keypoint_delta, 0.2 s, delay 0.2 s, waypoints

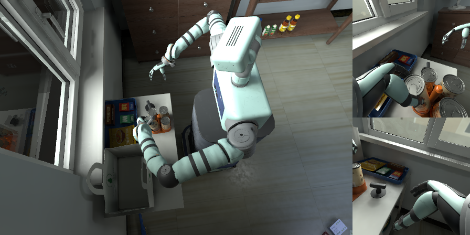R -117 1167 737, -1 86 -50, -100 0 2, 75, tips 12 -4 105, 18 83 106, 3 83 106. L -157 1130 437, 47 80 37, 83 -25 -50, 46, tips 12 -9 105, 18 -67 105, 3 -68 105. Base. Camera 1277, 0 93 37, 100 0 0

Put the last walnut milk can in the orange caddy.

R500500499505501501496500501t500499500i500500500m500501500 L499505498486505510509497494t503468492i499521495m500513497 B501500500
